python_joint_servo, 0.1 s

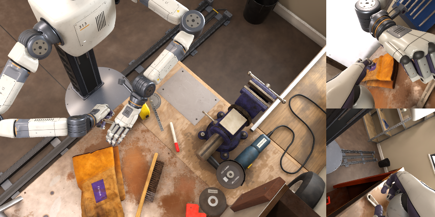R joints 33 71 -51 125 104 -57 -92, 376 -185 925, 33 24 -91, -51 86 4, 15, tips 17 26 106, 17 68 108, 7 43 74, -10 40 66, -22 39 60. L joints 84 14 -100 99 63 -26 11, 476 -181 978, 21 -28 -94, -6 95 -30, 96, tips 15 36 106, 21 -129 107, 4 -130 108, -12 -131 104, -30 -123 86. Torso joints 729. Base. Camera 843 -421 2329, -22 30 -93, 72 70 5
right.servo_j([0.583, 1.234, -0.884, 2.178, 1.819, -0.998, -1.601])
right.gripper.move(0.015)
right.move_thumb(0.017, 0.026, 0.106)
right.move_index(0.017, 0.068, 0.108)
right.move_middle(0.007, 0.043, 0.074)
right.move_ring(-0.010, 0.040, 0.066)
right.move_little(-0.022, 0.039, 0.060)
left.servo_j([1.464, 0.242, -1.741, 1.725, 1.091, -0.459, 0.188])
left.gripper.move(0.096)
left.move_thumb(0.015, 0.036, 0.106)
left.move_index(0.021, -0.129, 0.107)
left.move_middle(0.004, -0.130, 0.108)
left.move_ring(-0.012, -0.131, 0.104)
left.move_little(-0.030, -0.123, 0.086)
torso.move(0.729)
base.move(0.000, 0.000, 0.000)

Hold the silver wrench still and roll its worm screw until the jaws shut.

right.servo_j([0.551, 1.219, -0.906, 2.157, 1.775, -0.967, -1.616])
right.move_thumb(0.017, 0.025, 0.107)
right.move_little(-0.021, 0.038, 0.059)
left.servo_j([1.418, 0.218, -1.745, 1.698, 1.038, -0.450, 0.196])
left.move_thumb(0.014, 0.037, 0.107)
left.move_middle(0.004, -0.130, 0.109)
left.move_little(-0.031, -0.125, 0.084)
